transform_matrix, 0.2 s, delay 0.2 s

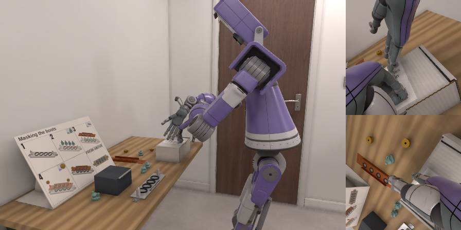R 461 -53 204, 14 99 4, 28 -1 -96, 50, tips 69 87 87, 34 146 93, 7 158 96, -23 147 95. L 361 -75 99, -4 -7 -100, -100 0 4, 51, tips 15 -14 124, 21 -80 126, 4 -79 125, -12 -79 122. Base. Camera -20 1244 511, 33 -93 -19, -94 -33 -1
right matrix: 0.949 0.281 0.140 0.461 -0.144 -0.006 0.989 -0.053 0.279 -0.960 0.035 0.204; gripper: 0.050; thumb: 0.069 0.087 0.087; index: 0.034 0.146 0.093; middle: 0.007 0.158 0.096; ring: -0.023 0.147 0.095
left matrix: 0.000 -0.999 -0.041 0.361 -0.998 0.003 -0.069 -0.075 0.069 0.041 -0.997 0.099; gripper: 0.051; thumb: 0.015 -0.014 0.124; index: 0.021 -0.080 0.126; middle: 0.004 -0.079 0.125; ring: -0.012 -0.079 0.122
base: 0.000 0.000 0.000

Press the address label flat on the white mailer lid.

right matrix: 0.956 0.259 0.142 0.436 -0.144 -0.009 0.989 -0.054 0.257 -0.966 0.029 0.198; gripper: 0.054; thumb: 0.069 0.087 0.086; middle: -0.002 0.166 0.082; ring: -0.023 0.148 0.093
left matrix: 0.000 -0.999 -0.052 0.359 -0.998 0.003 -0.069 -0.076 0.070 0.052 -0.996 0.095; gripper: 0.050; middle: 0.004 -0.078 0.125; ring: -0.012 -0.080 0.122
